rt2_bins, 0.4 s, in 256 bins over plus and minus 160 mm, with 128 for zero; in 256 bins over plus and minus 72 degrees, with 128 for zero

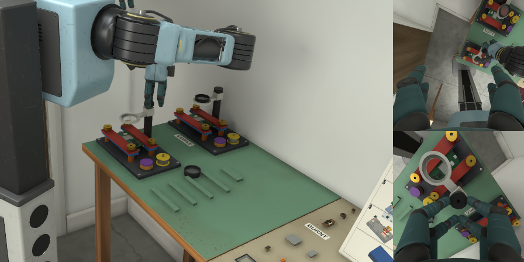R 413 -61 155, 0 0 -100, 90 45 0, 25, tips 18 -20 131, 19 21 131, -19 6 126, -19 -6 126. L 398 107 438, 0 0 -100, 0 -100 0, 112, tips 19 66 131, 19 -66 131, -19 -66 131, -19 66 131. Base. Camera -736 -825 759, 79 42 -45, 50 -86 8

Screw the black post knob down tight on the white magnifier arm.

0 115 131 128 128 128 40 231 128 122 130 128 136 131 128 135 131 128 121 131 128 128 128 128 128 128 0 128 128 128 128 128 128 128 128 128 128 128 128 128 128 128
